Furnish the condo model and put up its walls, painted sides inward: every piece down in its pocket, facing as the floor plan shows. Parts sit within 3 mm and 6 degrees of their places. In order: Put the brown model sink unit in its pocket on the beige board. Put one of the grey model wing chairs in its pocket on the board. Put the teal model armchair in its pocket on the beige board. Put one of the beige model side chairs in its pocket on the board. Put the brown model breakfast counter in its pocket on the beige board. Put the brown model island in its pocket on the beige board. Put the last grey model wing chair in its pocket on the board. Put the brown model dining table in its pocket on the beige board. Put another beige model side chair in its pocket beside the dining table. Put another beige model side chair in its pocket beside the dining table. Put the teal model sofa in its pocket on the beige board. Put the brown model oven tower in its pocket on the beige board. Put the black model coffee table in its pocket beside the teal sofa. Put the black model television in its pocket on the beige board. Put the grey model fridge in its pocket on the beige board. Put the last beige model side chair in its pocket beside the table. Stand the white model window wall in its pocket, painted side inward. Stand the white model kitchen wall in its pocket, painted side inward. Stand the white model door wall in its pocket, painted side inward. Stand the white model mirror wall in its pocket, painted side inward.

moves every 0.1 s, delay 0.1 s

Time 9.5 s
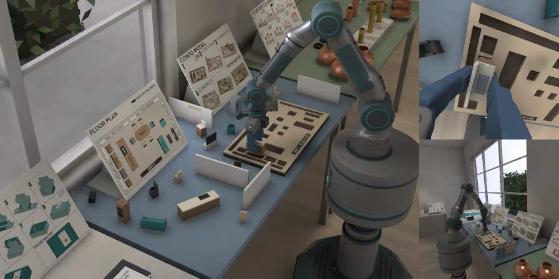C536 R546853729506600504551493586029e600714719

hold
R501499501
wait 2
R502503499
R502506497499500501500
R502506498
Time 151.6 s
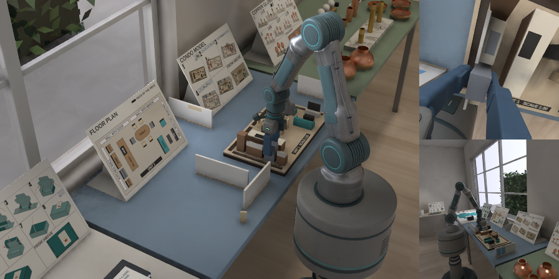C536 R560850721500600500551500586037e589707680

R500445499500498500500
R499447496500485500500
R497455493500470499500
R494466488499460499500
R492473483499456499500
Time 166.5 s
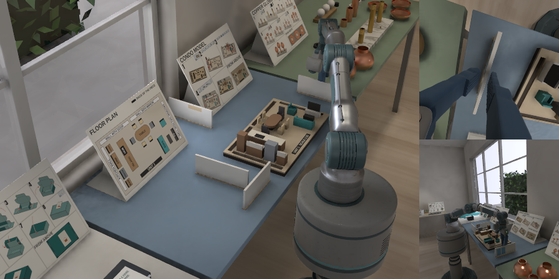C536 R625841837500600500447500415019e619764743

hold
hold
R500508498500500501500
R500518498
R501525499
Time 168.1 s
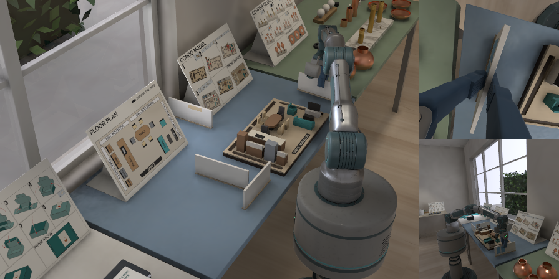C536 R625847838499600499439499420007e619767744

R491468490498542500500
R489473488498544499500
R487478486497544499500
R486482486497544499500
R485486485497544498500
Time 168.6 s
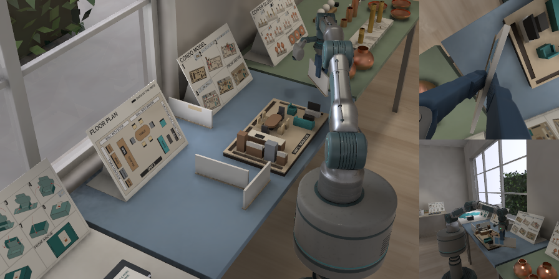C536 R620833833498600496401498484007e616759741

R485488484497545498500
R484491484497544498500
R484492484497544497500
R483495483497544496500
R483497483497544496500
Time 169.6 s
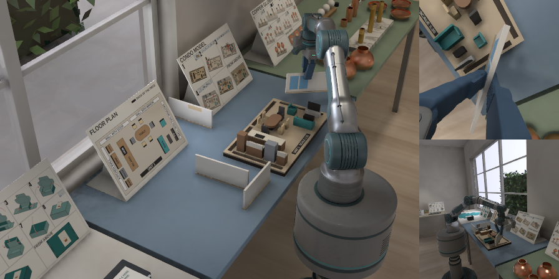C536 R603830818496599487491513599007e609745734

R490521489497539495500
R494523493497528496500
R498521496498516498500
R500512498499507499500
R501503498
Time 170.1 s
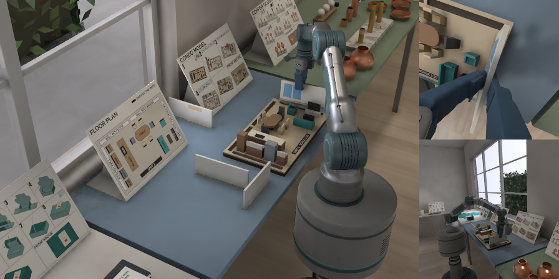C536 R598842814495599484549517586007e607746734

R500498498
hold
hold
hold
R501503499501500500500
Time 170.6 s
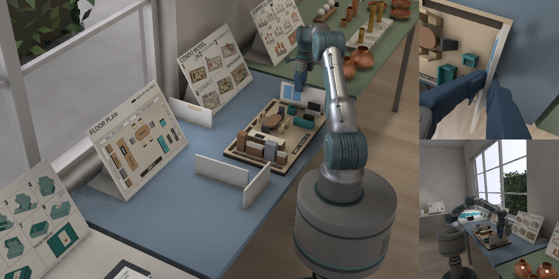C536 R598843814495599484550517585007e607747735

R501508499501501500500
R501509498
R501505499
R501502499
R501501500
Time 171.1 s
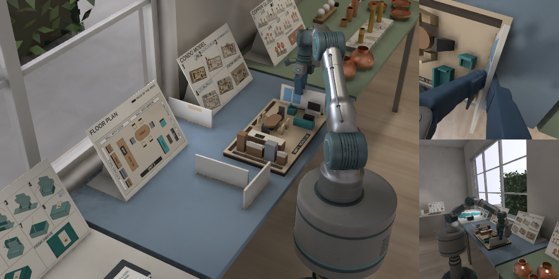C536 R598846814494599484551516584007e607748735

R501501501
R501500502
R498498502
R496497502502500499500
R495497501504500498500
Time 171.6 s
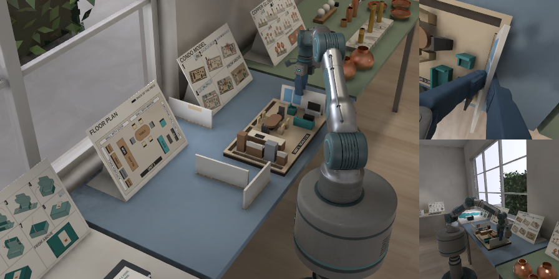C536 R599848814494598483551517584007e607749736

R496499499507500498500
R497501497508501499500
R498502496509501499500
R498500496508500498500
R498501496507500498500
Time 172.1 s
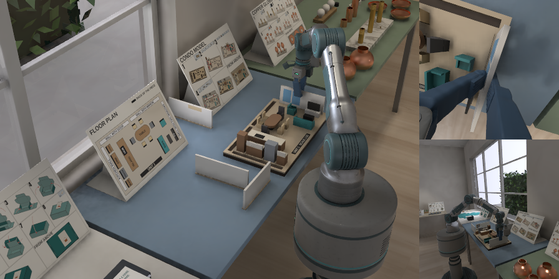C536 R597848813499600495551505586007e605743732

R499501497
R499501498502500501500
hold
hold
R500501499501500501510
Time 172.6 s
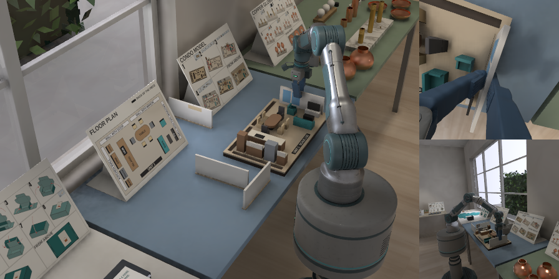C536 R597848812501600500551500586007e604739729

R500501499501500501508
hold
hold
hold
R501495499
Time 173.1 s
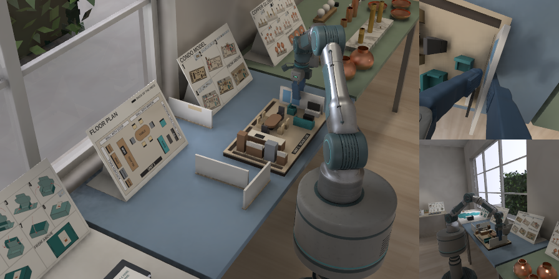C536 R597849813500600500551500586015e604739729

R501492500
R501482500
R500472499
R498455499
R495444498
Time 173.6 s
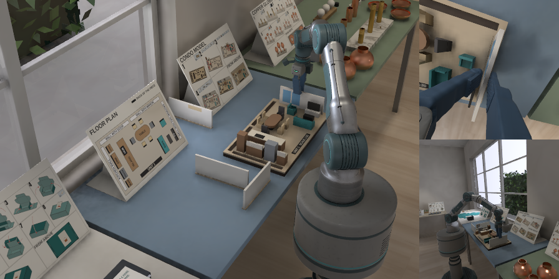C536 R597840813500600501551500586015e605736727

R488437496500500501500
R479439494
R469443493
R461449491500501500504
R454456490
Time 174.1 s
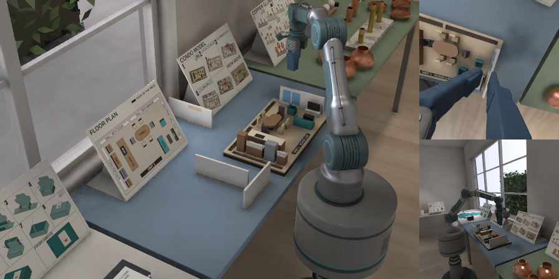C536 R586809811499600501551500586015e602727718

R449462488500500501500
R445470487
R442476487501500502500
R439483486
R438488486
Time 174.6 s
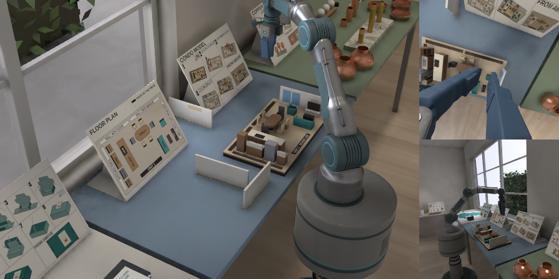C536 R557793805497600502552499585019e591725714

R437495486500500501500
R437500486500500502500
R438506486501500502500
R439512486
R441519486
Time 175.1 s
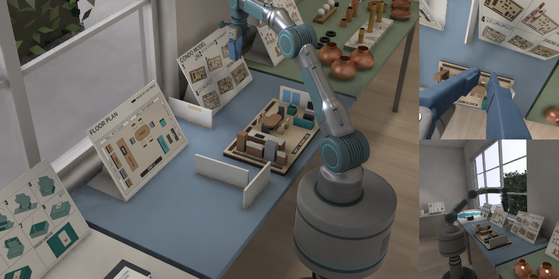C536 R524793799496600503552499585019e575732714

R443525487501500502500
R447532488
R452539488
R459547490501500502500
R466552492
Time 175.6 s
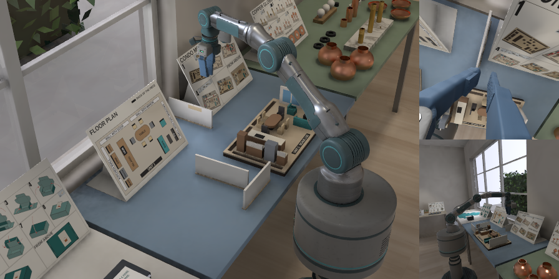C536 R495810793495600504552499585019e559746716

R477555494
R485555496
R493546497
R498533498
R501516498
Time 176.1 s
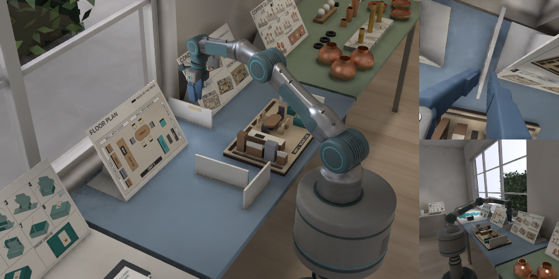C536 R485838791494600504552500585019e551757718

hold
hold
R501498499
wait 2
R501498499
hold
R501499499
R501499499
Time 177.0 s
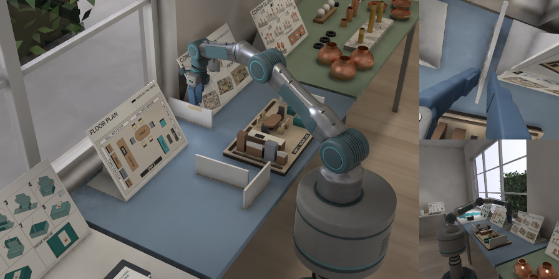C536 R486840791494600504552500585019e551757718

hold
R501502498500500501500
R501509497500499501500
R500515496
R499518496
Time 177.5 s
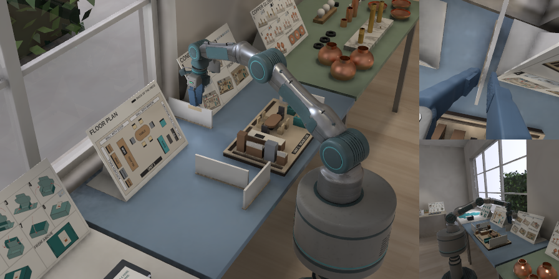C536 R486842791493600504552500585019e551757718

R499514496501500500481
hold
R501499498
hold
R501499499
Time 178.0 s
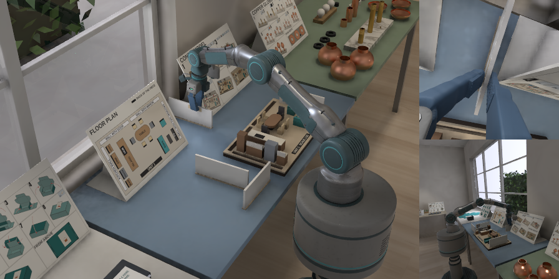C536 R485848790493600505552500586008e551758718

hold
R501491499500498500500
R501478498500496500500
R501459497501492499500
R502444496501486498500
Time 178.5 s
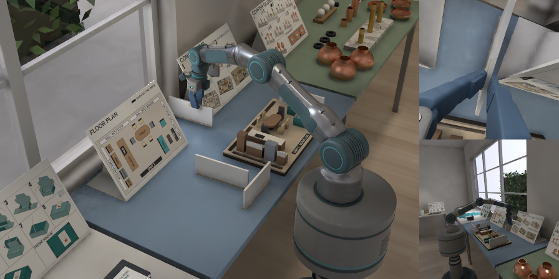C536 R485845791493600504549500587007e551757718

R504435493501480498500
R507433490501477497500
R510432486502474496500
R512434483502471496500
R515436478501467496500
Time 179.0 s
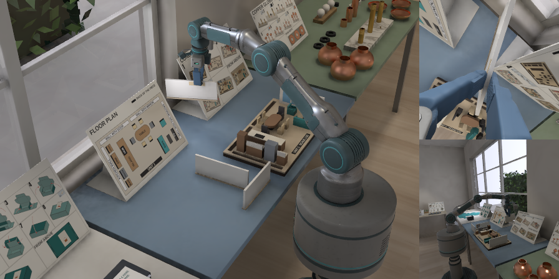C536 R488813787496600505514495599007e554746712

R518438474500465495500
R522441468500462494500
R525446463500460494500
R529452458499457494500
R532460454498455493500
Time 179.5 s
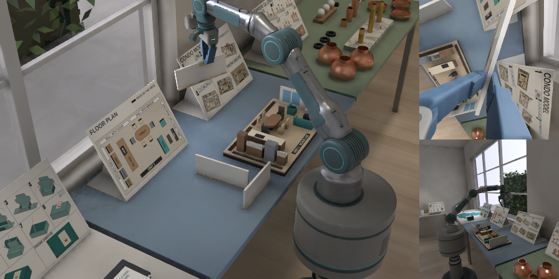C536 R498782773501600506449495586007e562728700

R534470450498454493500
R535479448497454493500
R536490447496454493500
R536502446495454492500
R536515448495454492500
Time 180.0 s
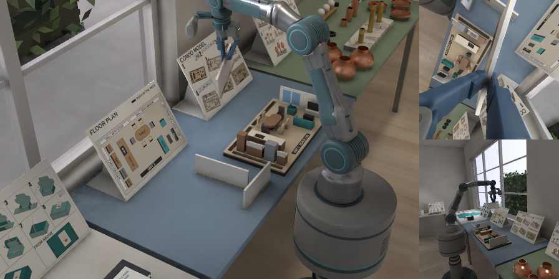C536 R516768747507599507402506519007e580708678

R534527450494455493500
R531539456494458493500
R526549463494461493500
R520557471494465494500
R514561479494470494500
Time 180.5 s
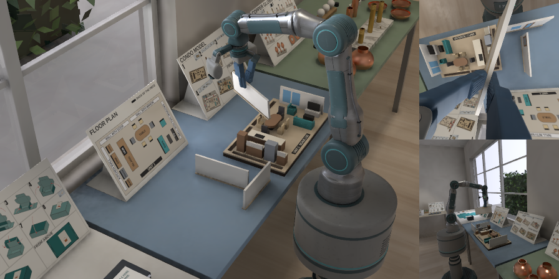C536 R532785723514599508420517442007e595701661

R510563487495477496500
R505565493497484498500
R503565497498491499500
R501564498
R501556499
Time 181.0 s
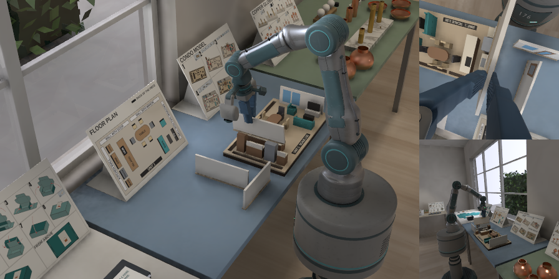C536 R536820717518598508449516415007e588703666

R501543499
R501525499
R501510499
hold
hold
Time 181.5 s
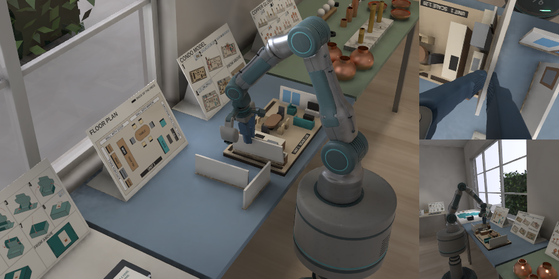C536 R536840717518598507450516415007e578708673

R500498500
hold
hold
R500499500
hold
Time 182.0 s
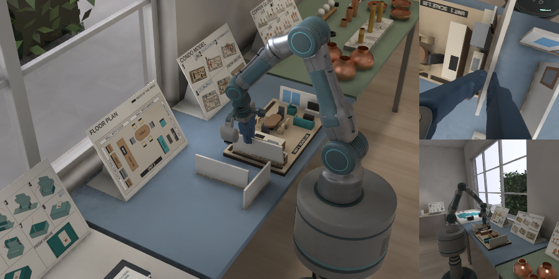C536 R536840717518598507449516415007e577708673

hold
hold
R501503498
R501507498499500501500
R501508499
R501505499
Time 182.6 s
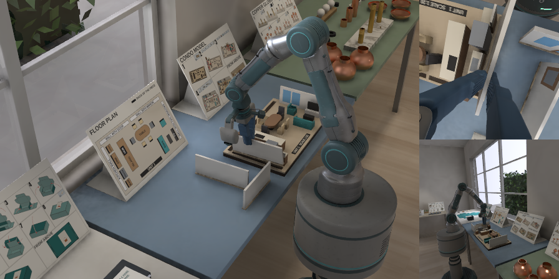C536 R536842717518598507449515415007e576709674

R500502498
R500500498
R499500498
R498500498
R497499499
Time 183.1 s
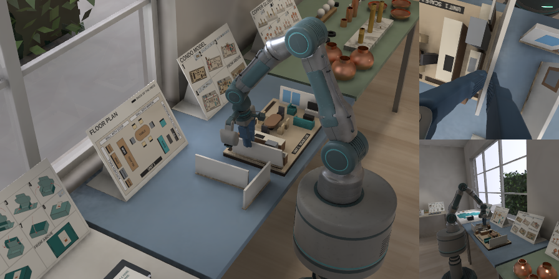C536 R536843717517598507449515415007e575709675

R497499501499499501500
R499500502497499503500
R501501503496500505500
R503502503495500506500
R504502504494500507500
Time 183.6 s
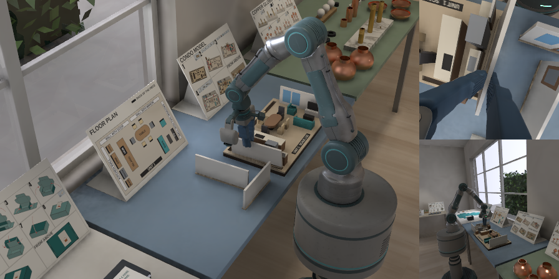C536 R535844717515599503449511415007e576710676

R504502504494500506500
R503502503495500504500
R501501501497500502500
R500501500
R500501500
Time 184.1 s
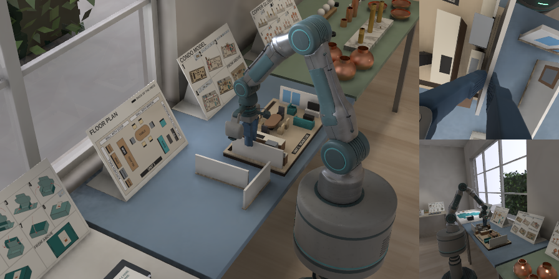C536 R537844719506600495448499414007e579709679

hold
R500499500
R500490499502500499500
R500482498506500498500
R499483495511500498500
R498491492513500497500
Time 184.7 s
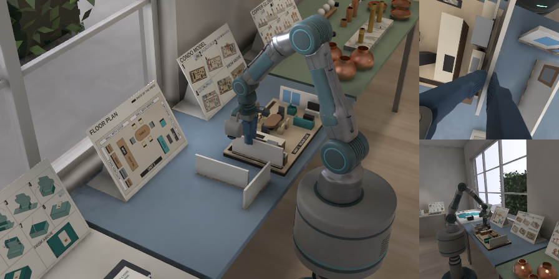C536 R537842719507600496449501414007e580708676

R497497494509500497500
hold
hold
hold
hold
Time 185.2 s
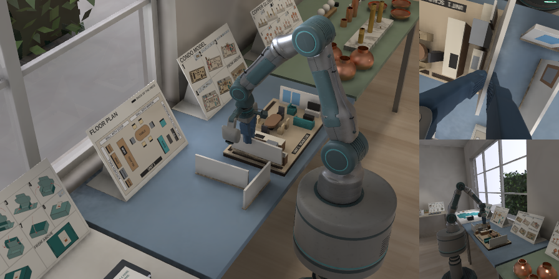C536 R536839717511599511449515415007e581706671

hold
R501499499
R502499498
hold
hold
hold
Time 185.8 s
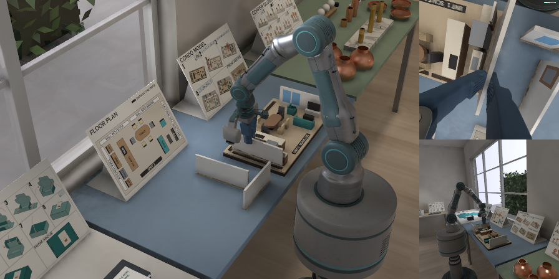C536 R536839717511599510449515415007e581706671

R501502500499500500500
R501505500
R501505500499500500500
R501504499
R500502498
R500501498
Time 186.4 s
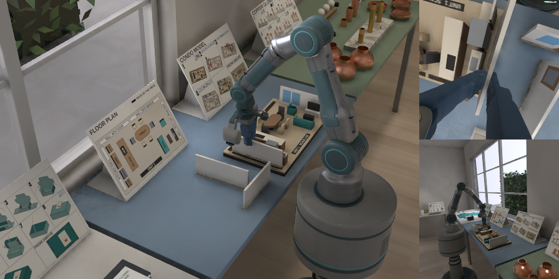C536 R536842717511599509449513415007e579707673

R500499497
R500499497
R502498497
R504499497
R504500499497500501500
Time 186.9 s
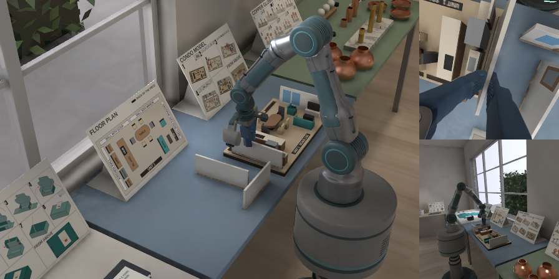C536 R536842716511599509449514415007e579707673

R503502503494500501500
R502503506493500501500
R502503506492500502500
R502503505493500503500
R502504504494500502500
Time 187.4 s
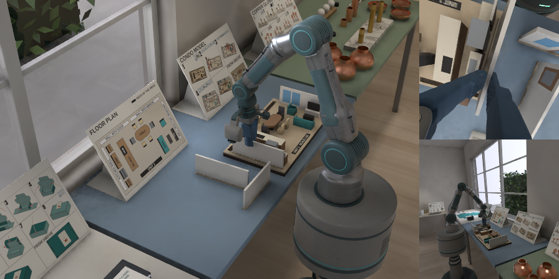C536 R537843717508600499449504414007e579708676

R500504503497500501500
R500504501
hold
hold
R501490498503500499500
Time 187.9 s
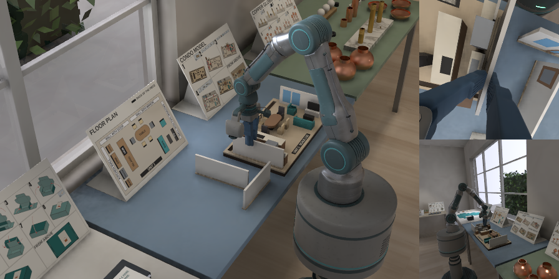C536 R537844719507600493449497414007e579709680

R501482497505500496500
R498484495508500493500
R496494493509500491500
R496499495507500493500
hold
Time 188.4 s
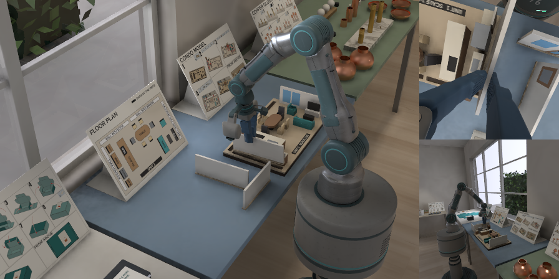C536 R537839717516599503449511415007e579708674

hold
hold
R500501499498500502500
R500503499497500504500
R501505500
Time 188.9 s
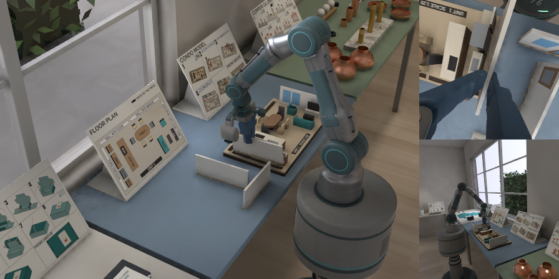C536 R536840717517598505449513415007e578708674

R502505500499500502500
R501506499
R501505499500500500500
R500502498
R499500497
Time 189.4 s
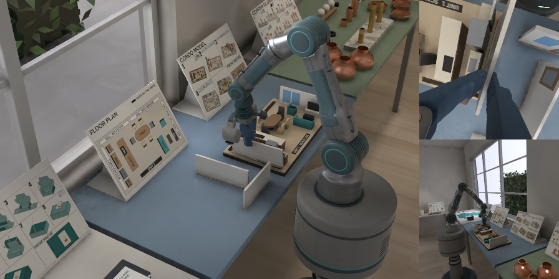C536 R536843717514599503449510415007e577709676

R498500496
R498500496
R496500499
R495500501
R498500502497500503500
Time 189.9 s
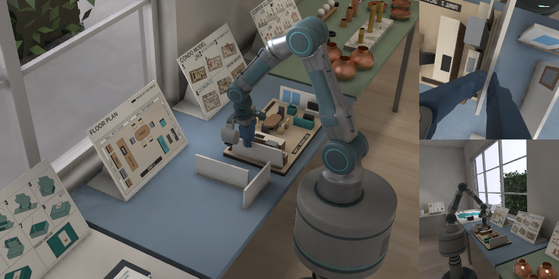C536 R536843716515599503449511415007e576709676

R502501502495499505500
R504502503494499507500
R504502503494500507500
R504502503494500505500
R503502503495500503500
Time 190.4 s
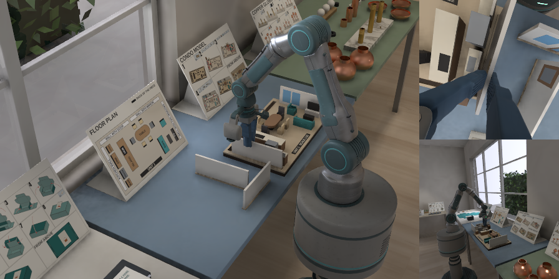C536 R536844718506600496449499414007e579709678

R502501501497500502500
R501501500
hold
hold
R500501499500500500510
R500501499500500500508
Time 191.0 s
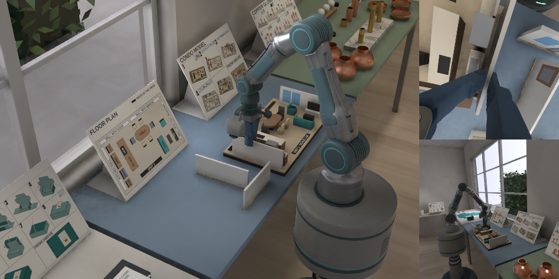C536 R537845719502600491449494414007e580709680

hold
hold
hold
hold
R501497499
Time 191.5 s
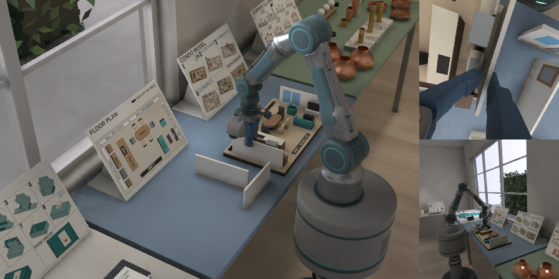C536 R537845719502600491449494414015e580709680

R500495498
R500488496500502500500
R500479495500506499500
R501474484501517499500
R501476465503532498500
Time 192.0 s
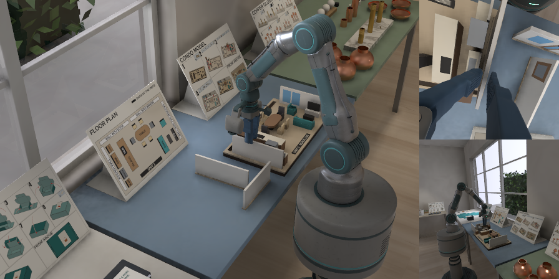C536 R537839717502600491443494418015e582708678

R502481450504542497504
R502488446504545498500
R502495446503546499500
R502499445502547499500
R502504445502547499500
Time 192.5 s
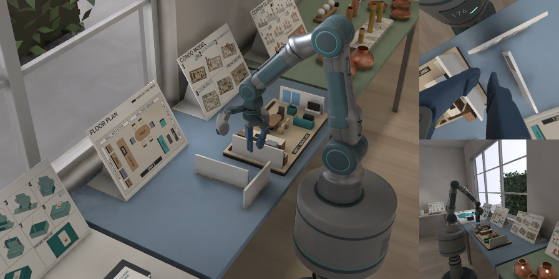C536 R537832695501600496404500473019e593701660

R503510445502546500500
R503515453502540501500
R502519467501530501500
R501516482500519501500
R501508493
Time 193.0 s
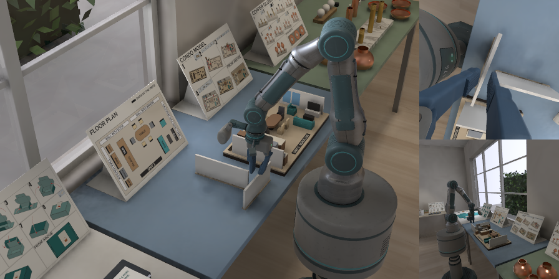C536 R538840669500600500413500550019e595700653

R501501499499502500500
R501499500
hold
R501505500
R501514500
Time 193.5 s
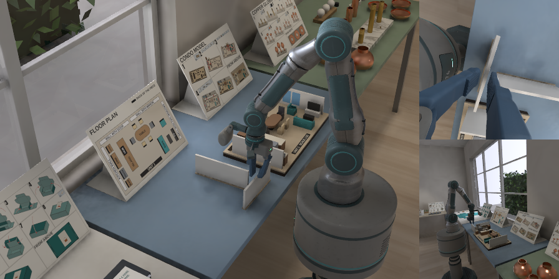C536 R538841668500600500416500554019e593701653

R501522500500500501500
R502526499
R503521499500500500481
R502509499
hold
